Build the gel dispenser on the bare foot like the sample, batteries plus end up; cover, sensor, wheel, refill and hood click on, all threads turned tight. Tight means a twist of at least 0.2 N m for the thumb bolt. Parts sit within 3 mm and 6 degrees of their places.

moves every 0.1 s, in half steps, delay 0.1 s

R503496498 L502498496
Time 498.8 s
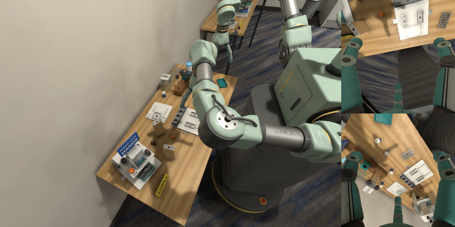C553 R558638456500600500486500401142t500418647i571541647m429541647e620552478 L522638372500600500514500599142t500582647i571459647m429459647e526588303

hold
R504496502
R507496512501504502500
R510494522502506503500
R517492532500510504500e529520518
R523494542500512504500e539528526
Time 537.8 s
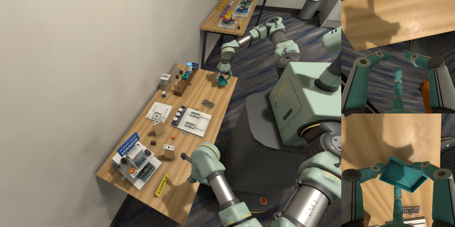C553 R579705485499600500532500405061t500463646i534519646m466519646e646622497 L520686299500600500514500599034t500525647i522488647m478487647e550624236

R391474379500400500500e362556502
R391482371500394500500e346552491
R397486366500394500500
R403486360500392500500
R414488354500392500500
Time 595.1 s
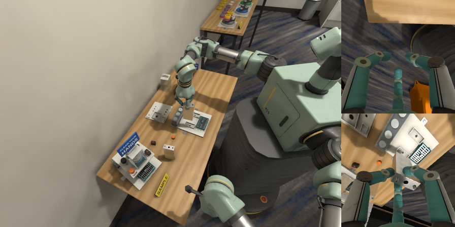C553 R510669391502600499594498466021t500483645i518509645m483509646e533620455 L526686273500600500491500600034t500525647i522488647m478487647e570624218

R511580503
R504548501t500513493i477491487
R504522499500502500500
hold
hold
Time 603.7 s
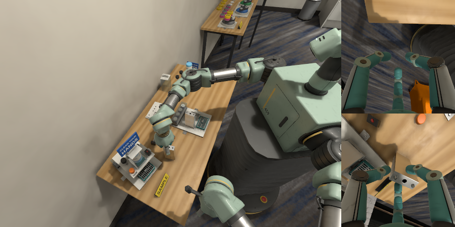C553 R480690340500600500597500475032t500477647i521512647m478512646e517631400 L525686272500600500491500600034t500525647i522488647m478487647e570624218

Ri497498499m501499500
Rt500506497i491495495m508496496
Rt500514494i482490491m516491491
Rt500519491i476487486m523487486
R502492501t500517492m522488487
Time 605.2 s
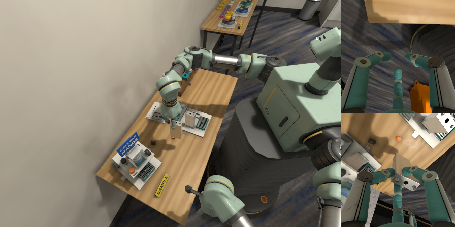C553 R492659361500600500595500469020t500484645i516508646m482509645e519614421 L525686273500600500491500600034t500525647i522488647m478487647e570624218

R589432653499508496500
R589432653501510496500m523491488
R589432653501510498500
R586440651501508498500
R581480640499508498500
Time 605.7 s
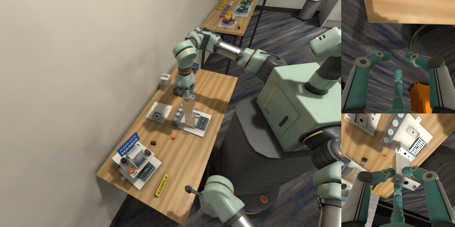C553 R509646391501600499593499463020t500484645i516508646m482509646e533607451 L525686272500600500491500600034t500525647i522488647m478487647e570624218

R572532624499508496500
R552596589499508496500
R531638553501508496500t500512494i477491487m523491488
R516660524501508498500
R507656508
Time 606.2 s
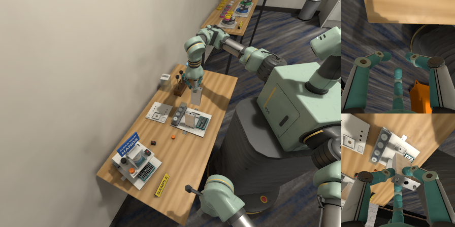C553 R521659411503600498591497458020t500484645i516509646m482510646e550614472 L525686273500600500491500600034t500525647i522488647m478487647e570624218

R505630503500504500500
R504596501
R504556499i477492487m523492488
R504526499
hold
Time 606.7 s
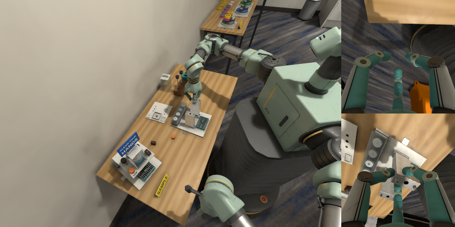C553 R521681412503600499590497456020t500484645i516509646m482510646e552628475 L525686273500600500491500600034t500525647i522488647m478487647e570624218

hold
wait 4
R501496498
Rt500511495m523493488
hold
hold
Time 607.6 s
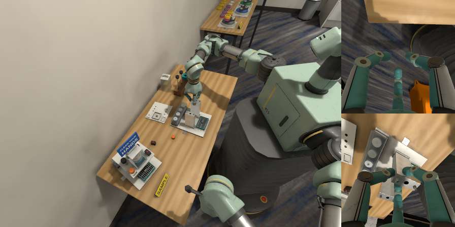C553 R521682412503600499590497456020t500485645i516509646m482510646e552629475 L525686273500600500491500600034t500525647i522488647m478487647e570624218

Rt500510495i477493487m522493489
hold
Rt500509495i477493488m521494489
R502498499
R500502500499502498500
R501504502i476492486m524492487
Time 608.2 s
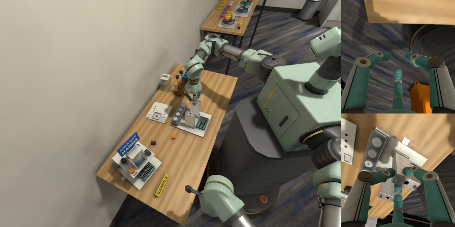C553 R521682412503600499590497456020t500485645i516510646m482511646e552629475 L525686273500600500491500600034t500525647i522488647m478487647e570624218

Rt500510495i475491485m525491486
Ri474491485
hold
hold
R502498499497500497500m525492486
R500498500496500495500
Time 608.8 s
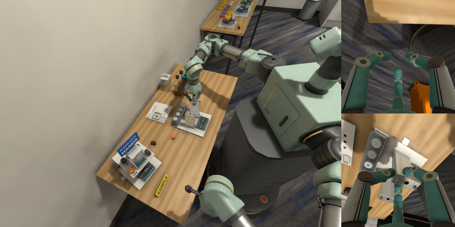C553 R521683412504600498589496456020t500485645i516510646m482510646e552629475 L525686273500600500491500600034t500525647i522488647m478487647e570624218

hold
hold
hold
hold
R502498501500498500500t500509496i474492485
hold
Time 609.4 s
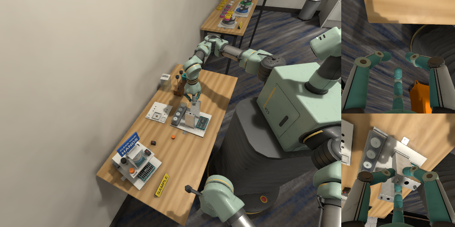C553 R521683412506600497589493456020t500485645i516510646m482511646e552629475 L525686273500600500491500600034t500525647i522488647m478487647e570624218

R502500501
R502502501m524493487
R502502499
R502504499t500508497i475493486m524493488
R502504499
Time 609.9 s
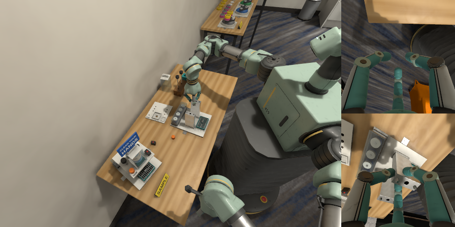C553 R521684412506600497590493456020t500485645i516510646m482511646e552630475 L525686273500600500491500600034t500525647i522488647m478487647e570624218

R502506499
Rt500507497i476493487m523494489
Rt500505497i477494488m522495489
Rt500504498i478495489m521496490
Rt500503498i479495489m520496490
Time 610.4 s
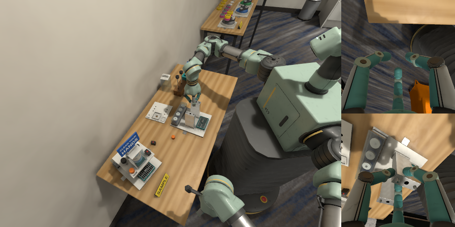C553 R521685412506600497590493456021t500484645i516510646m482511646e552630475 L525686273500600500491500600034t500525647i522488647m478487647e570624218

Rt500504498
Rt500505498i478494488m522495489
R502502501t500507497i475492485m526493486
R502508499i474492484m527492485
R502512499t500504499i486495494m514496494
R502510499t500499500i500500501m500500501
Rt500498500i501501500m499501500
Rt500497500i502502500m498502500
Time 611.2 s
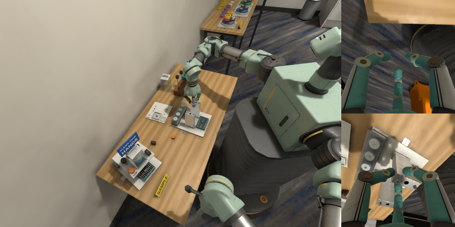C553 R521687412506600497590493456022t500484646i517510647m482511646e552631475 L525686273500600500491500600034t500525647i522488647m478487647e570624218

Rt500496500i503502499m497502499
Rt500491501i506504500m494504500
Rt500491501i506504500m493504500
Rt500493501m496502500
Rt500496500m499500500
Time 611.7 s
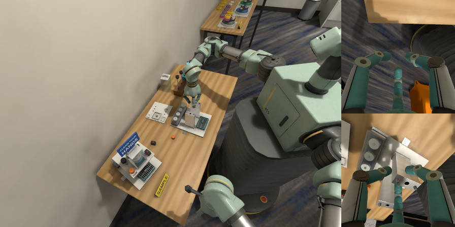C553 R521688412506600497590493456037t500475646i523513646m476514646e552632475 L525686273500600500491500600034t500525647i522488647m478487647e570624218

Rt500498500i501500500
hold
R502496499
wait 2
R502484499
R502464501
R502446499
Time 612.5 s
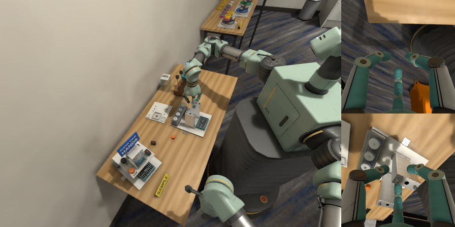C553 R521687412506600497590493456042t500471646i525514647m475515646e552631475 L525686273500600500491500600034t500525647i522488647m478487647e570624218

R502436501
R502444499
hold
R502482499
hold
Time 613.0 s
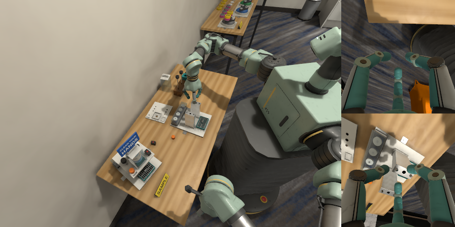C553 R521677412506600497590493456042t500471646i525514647m475515646e552626475 L525686273500600500491500600034t500525647i522488647m478487647e570624218

hold
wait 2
Rt500492503i507504503m494504503
Rt500475505i521512505m479512505
Rt500461503i536521502m464521502
Rt500457498i539522498m461522498
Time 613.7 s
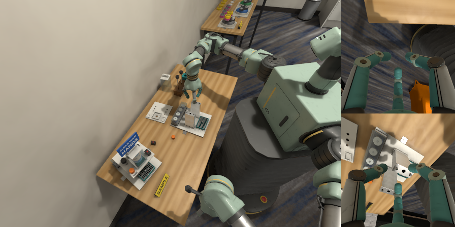C553 R521677412506600497590493456058t500463649i532518649m468518649e552626475 L525686273500600500491500600034t500525647i522488647m478487647e570624218

Rt500470495i528516495m472516495
Rt500484496
Rt500494498
hold
hold
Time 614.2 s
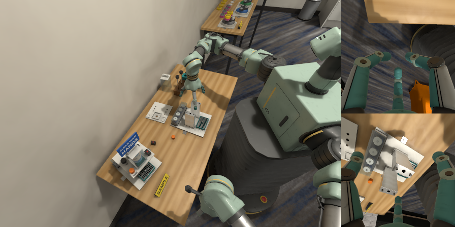C553 R521677412506600497590493456142t500419647i570540647m430540647e552626475 L525686273500600500491500600034t500525647i522488647m478487647e570624218

R500476500500494500500t500502500i499499500m502499500
R494458500500484500500t500513500i491495500m509495500
R461462504501464502500i490494500m511494500
R426486506501442502500t500511500i490495500m510494500
R394520509501422504500t500506500i491495500m510494500
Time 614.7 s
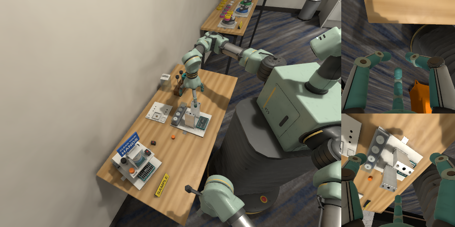C553 R519672412506600497593493464129t500428647i563536647m437536647e551623474 L525686273500600500491500600034t500525647i522488647m478487647e570624218

R376546513499408504500t500505500i490495500m510494500
R371562515500402506500t500505500i491494500m510494500
R369568515500400506500t500506500i491495500m510494500
R369572515500398506500t500507500i490494500m510494500
R369572515500398506500t500508500i490495500m510494500
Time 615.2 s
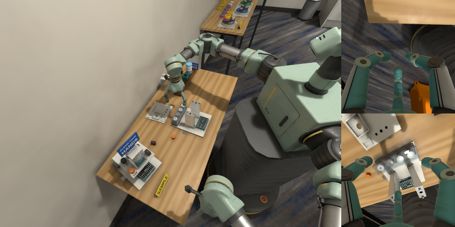C553 R495681415505600500597495523102t500437647i550529647m451528647e541623465 L525686273500600500491500600034t500525647i522488647m478487647e570624218

R369574515498398507500t500508500i490494499m510494497
R373578514498400507500t500508500i490494494m510494492
R395590511497410505500t500508500i490494491m510494489
R421600510497424505500t500508500i489494487m510494489
R456596505499446504500t500511494i490494491m510495493
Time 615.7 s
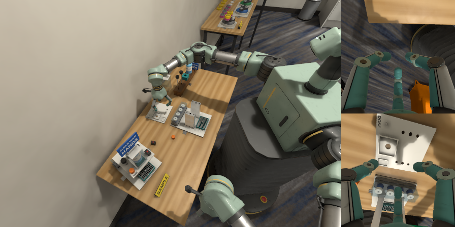C553 R468696418502600501559498580069t500450647i534520642m467519640e530627450 L525686273500600500491500600034t500525647i522488647m478487647e570624218

R480580502499468504500t500512490i491495494m510495496
R494550502499484502500t500512488i491495498m508495498
Rt500512490i489494499m507496499
R502508499t500510495i495497500
Rt500507498i496497500m504498500
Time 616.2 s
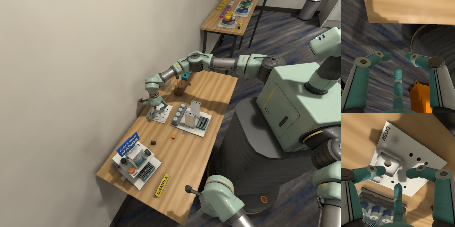C553 R462711418500600500538500593037t500467635i520512633m480511632e527636443 L525686273500600500491500600034t500525647i522488647m478487647e570624218

Rt500505499i497498500m504498500
Rt500505500
Rt500505500
Rt500506500
Rt500505500
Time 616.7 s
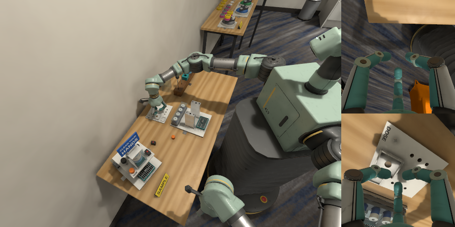C553 R462712418500600500538500593022t500477633i515508633m485509632e527636443 L525686273500600500491500600034t500525647i522488647m478487647e570624218

Rt500501499i498499499m502499499
Rt500501500i500501500m500500501
Rt500502500
Ri501501500m499500500
hold
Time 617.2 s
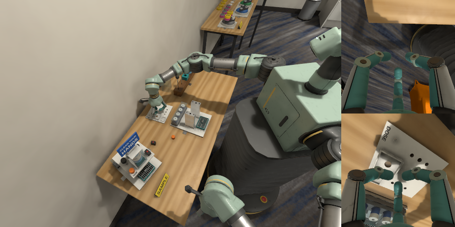C553 R462712418500600500538500593018t500482633i514509633m486508633e527636443 L525686273500600500491500600034t500525647i522488647m478487647e570624218

hold
R502512501
R502526501
R502538501
R502538499t500504500i497498500m503498500
R502526499t500505500i496497500m504498500
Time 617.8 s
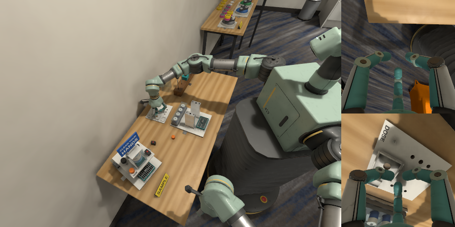C553 R462715418500600500538500593018t500483633i515509632m485508632e527638442 L525686273500600500491500600034t500525647i522488647m478487647e570624218

hold
R504502499501500502500t500504500i496497500m504498500
Rt500504500i496498500m504498500
Rt500504500i496498500m504498500
R502498501t500499500i495497500m499500500
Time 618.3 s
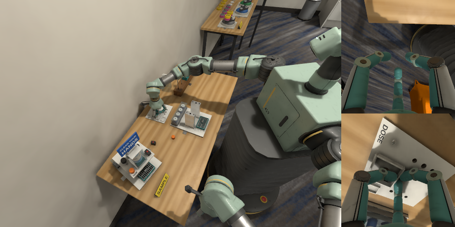C553 R462719418500600500538500593007t500489633i510506633m490506633e527640441 L525686273500600500491500600034t500525647i522488647m478487647e570624218

hold
Ri495496499
Rt500511493i490493490m512493491
Rt500520486i481488479m522487480
Rt500525479i476485468m527484470
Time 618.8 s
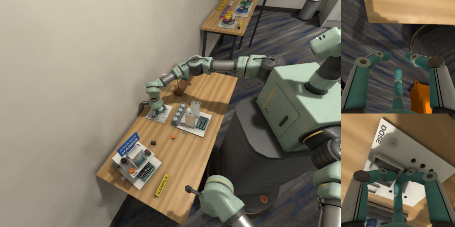C553 R462719419500600500538500593003t500489633i505504633m491505632e527640441 L525686273500600500491500600034t500525647i522488647m478487647e570624218

R504492499t500523480i477484470
R504476501i477483470m525484470
R502452499500496500500
R504414499500486500500i477482470
R508384491502474499500
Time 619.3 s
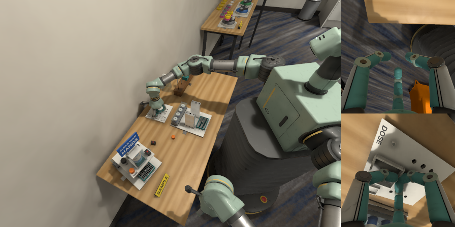C553 R462717418500600500537500593000t500491632i504506632m494506632e527639442 L525686273500600500491500600034t500525647i522488647m478487647e570624218

R524366470502458499500
R539364442502444499500
R558376415502434499500
R569390397502432499500
R577400389502430499500
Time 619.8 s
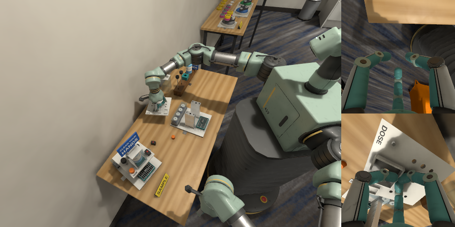C553 R467693411499600501509499600000t500491632i504505632m494506632e528623446 L525686273500600500491500600034t500525647i522488647m478487647e570624218

R579404384502430499500
R581406381502430499500
R581406381502430499500e484444448
R581406383502430501500
R580410386502432501500
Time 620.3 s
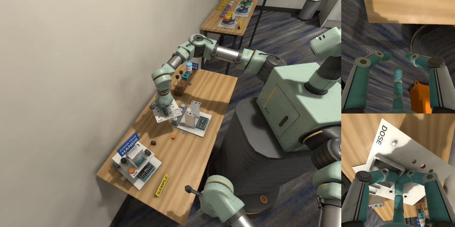C553 R482673387498600502460497592000t500491632i504505632m494506632e527610441 L525686273500600500491500600034t500525647i522488647m478487647e570624218

R575432391502438501500i478481470
R567460404502448499500
R547498433502464499500
R527524465500476500500i476483469
R511528488
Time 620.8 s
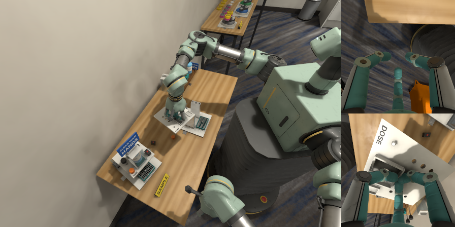C553 R496662366497600503427495568000t500491632i504505632m494506632e524601430 L525686272500600500491500600034t500525647i522488647m478487647e570624218

hold
hold
hold
hold
hold
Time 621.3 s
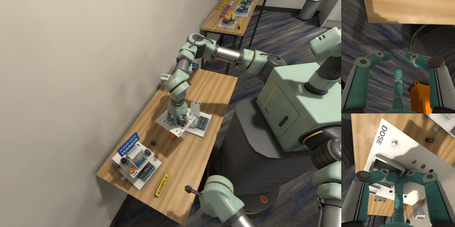C553 R497666364496600503423496564000t500491632i504506632m494506632e523603429 L525686273500600500491500600034t500525647i522488647m478487647e570624218

R502498501
B498496496
B492486484
B485472469
B479461457
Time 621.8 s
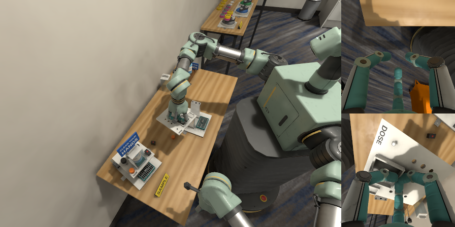C553 R499666370497600504425495566000t500491632i504506632m494506632e526604433 L524687278501600501494499600034t500525647i522488647m478487647e568624221

B476457453
B477460457
B483470467
B492485483
hold
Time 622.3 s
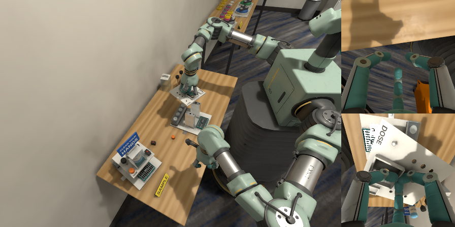C553 R515666413496600502436496577000t500491632i504506632m494506632e550604468 L526685317500600499509501600034t500525647i522488647m478487647e559624252

hold
hold
hold
hold
hold
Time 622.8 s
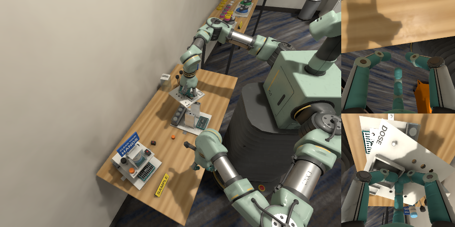C553 R513666409497600503436496577000t500491632i504506632m494506632e551604469 L525686314500600500509500600034t500525647i522488647m478487647e559624253

hold
hold
hold
R503496501
hold
